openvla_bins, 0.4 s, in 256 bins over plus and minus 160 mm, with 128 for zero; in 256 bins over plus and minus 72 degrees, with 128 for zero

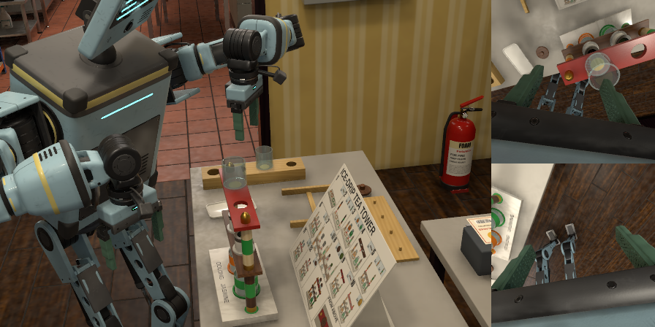R -221 170 1252, 6 87 48, -67 39 -63, 110. L 3 -86 1509, 5 88 47, -39 45 -80, 78. Base. Camera 1055, -6 -87 -48

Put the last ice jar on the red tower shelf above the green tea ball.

128 128 128 128 128 128 255 162 112 199 128 120 124 180 128 128 128
